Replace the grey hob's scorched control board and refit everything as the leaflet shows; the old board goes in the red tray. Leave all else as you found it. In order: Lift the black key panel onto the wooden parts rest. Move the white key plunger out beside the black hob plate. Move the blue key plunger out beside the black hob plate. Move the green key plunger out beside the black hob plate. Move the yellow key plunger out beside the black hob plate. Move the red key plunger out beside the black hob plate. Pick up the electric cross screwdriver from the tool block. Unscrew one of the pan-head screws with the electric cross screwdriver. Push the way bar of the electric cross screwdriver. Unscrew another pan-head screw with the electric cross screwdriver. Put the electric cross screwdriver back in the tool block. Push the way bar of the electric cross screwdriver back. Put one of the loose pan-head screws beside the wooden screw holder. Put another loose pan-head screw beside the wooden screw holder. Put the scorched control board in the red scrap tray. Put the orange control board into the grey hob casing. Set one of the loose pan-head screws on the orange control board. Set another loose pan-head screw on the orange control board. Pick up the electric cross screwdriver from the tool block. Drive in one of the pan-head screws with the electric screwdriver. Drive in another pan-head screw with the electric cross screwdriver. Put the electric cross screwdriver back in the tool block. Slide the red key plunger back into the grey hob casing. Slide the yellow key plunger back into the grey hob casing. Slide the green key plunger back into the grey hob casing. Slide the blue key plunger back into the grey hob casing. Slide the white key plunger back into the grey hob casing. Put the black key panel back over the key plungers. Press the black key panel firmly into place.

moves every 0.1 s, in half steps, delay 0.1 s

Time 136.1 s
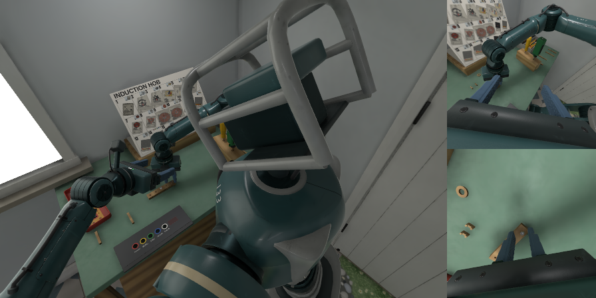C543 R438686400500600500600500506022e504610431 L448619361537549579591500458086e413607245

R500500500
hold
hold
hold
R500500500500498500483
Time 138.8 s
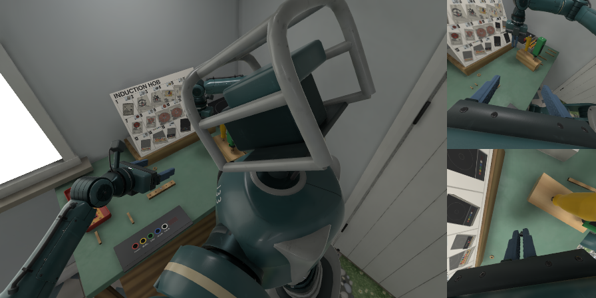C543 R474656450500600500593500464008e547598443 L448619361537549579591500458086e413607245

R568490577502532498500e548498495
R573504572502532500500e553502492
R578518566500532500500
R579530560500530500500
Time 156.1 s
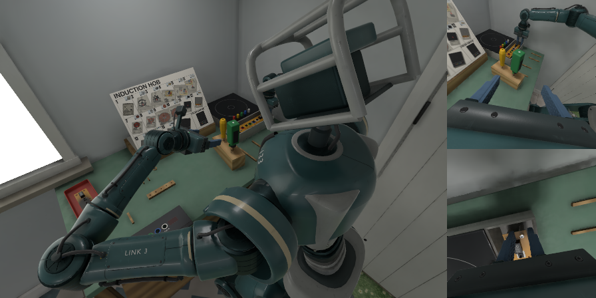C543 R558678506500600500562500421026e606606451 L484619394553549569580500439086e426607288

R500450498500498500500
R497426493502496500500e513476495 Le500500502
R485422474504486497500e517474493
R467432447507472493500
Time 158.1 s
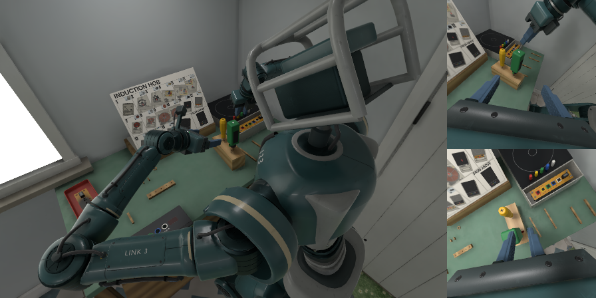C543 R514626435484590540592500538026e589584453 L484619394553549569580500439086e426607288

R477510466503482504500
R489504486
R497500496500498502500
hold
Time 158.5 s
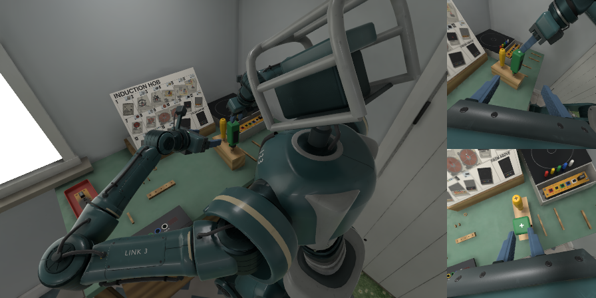C543 R510627429478589540587500549026e581583453 L484619394553550569580500439086e426607288

hold
R499508504500500500540
R499518506500498500540
R499522506500498498540
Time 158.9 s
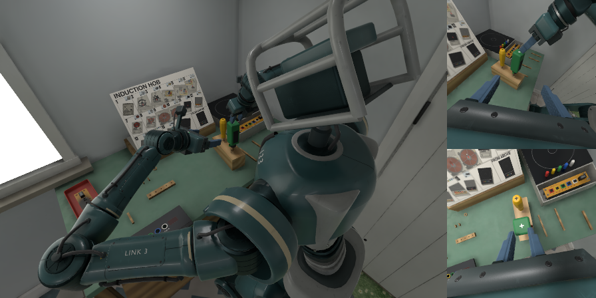C543 R509628429477589540587501549031e582584453 L484619394553549569580500439086e426607288

R500522508500500498532
R494530511500500500500
R493542516
R491556518e501524504
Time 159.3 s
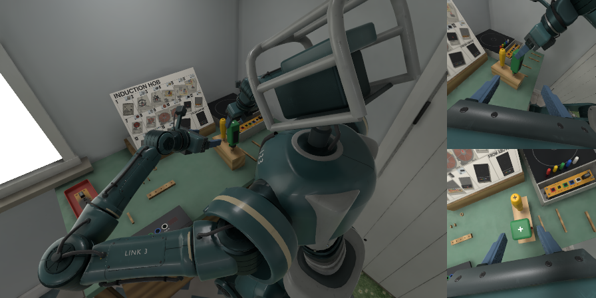C543 R509635431477589540587500550067e582587454 L484619394553549569580500439086e426607288

R489568518e499524504
R490562514
R494548509
R497528505
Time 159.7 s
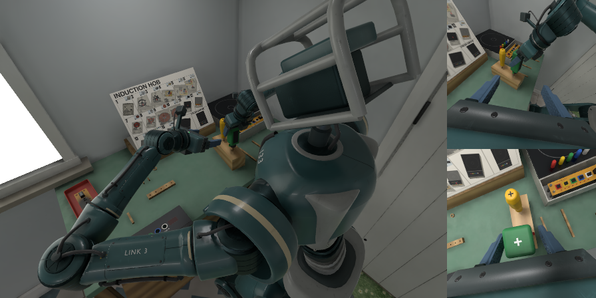C543 R507648435477589540587500550067e582592455 L484619394553549569580500439086e426607288

hold
hold
hold
R500500500500500500460
R500500500500500500460
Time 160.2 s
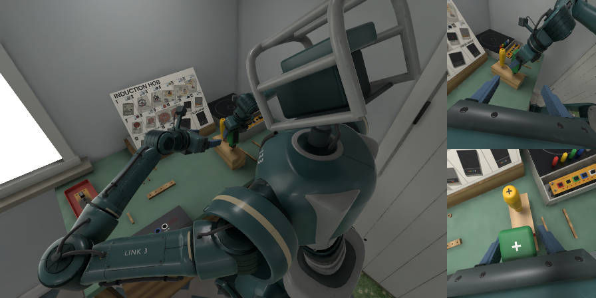C543 R506650435477589540587500550067e582594455 L484619394553549569580500439086e426607288

R500500500500500500460
R500500500500500500460
R500500500500500500460
R500500502500500500490
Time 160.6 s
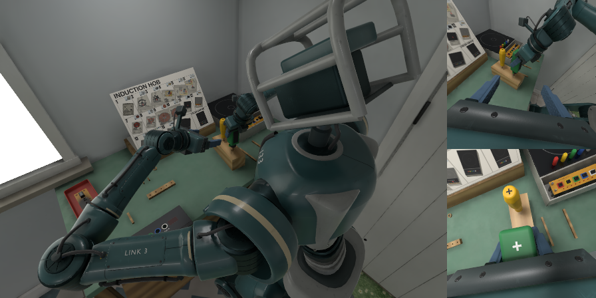C543 R506650435477589539587500550042e582594455 L484619394553549569580500439086e426607288

R500500500500500500490
R500500500500500500490
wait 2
R502494500
R502482500
R500460500
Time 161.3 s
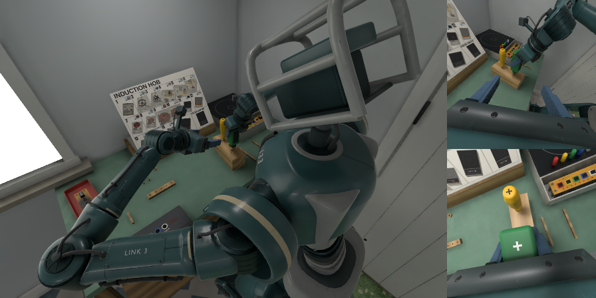C543 R506650435477589539587500550042e582594455 L484619394553549569580500439086e426607288

R500440500
R500430500
R500422498
R512424510500508500500e513464491
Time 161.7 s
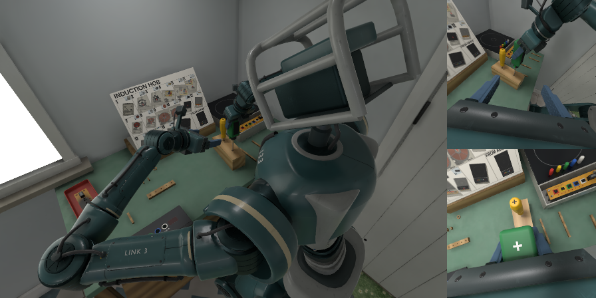C543 R506637435477589539587500550042e583590454 L484619394553549569580500439086e426607288

R532436530500522500500
R546456556500536500500
R545478583500548500500
R533494599500552500500
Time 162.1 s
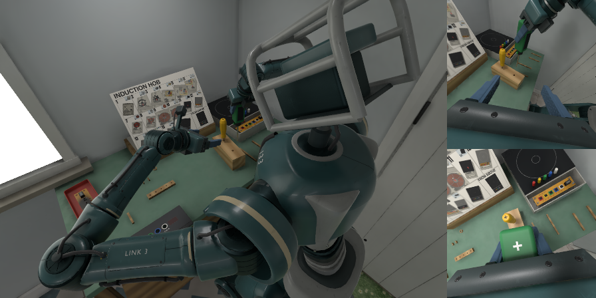C543 R514625444485589543595500532042e588585453 L484619394553549569580500439086e426607288

R518502604502550500500
R506504607502546500500e492500502
R500506606502542500500
R497512602502540502500
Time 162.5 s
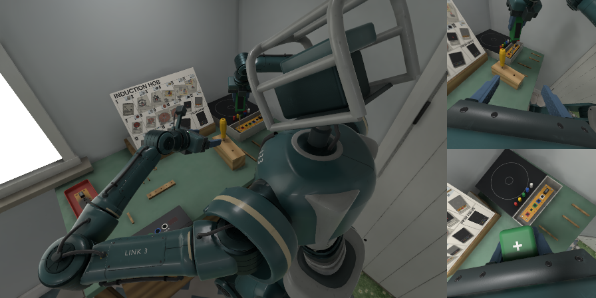C543 R517625467502589545600500495042e590587453 L484619394553549569580500439086e426607288

R498522594500536500500
R499532569500524500500
R500542531502510500500
R499534506
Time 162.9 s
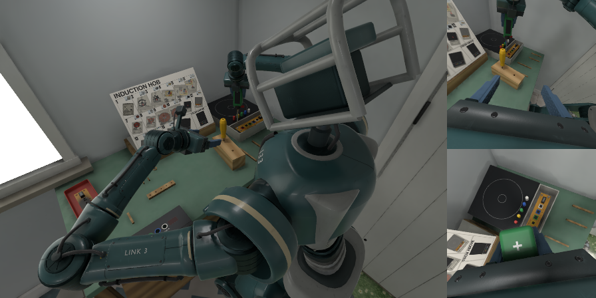C543 R517631484512589543596500473042e586589454 L484619394553550569580500440086e426607288

R498516498
hold
hold
hold
R500508502500502500500
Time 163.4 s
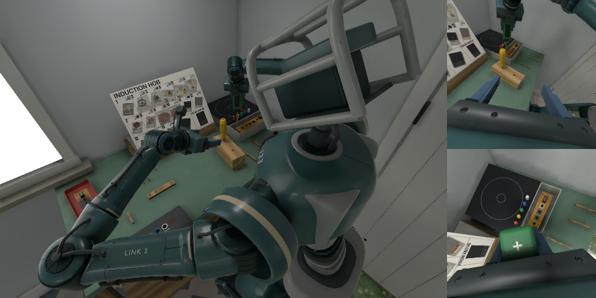C543 R517635484512589544596500473042e585591454 L484619394553549569580500439086e426607288

R503516504
R502520502500500498500
R500518500
R498518500e498502500
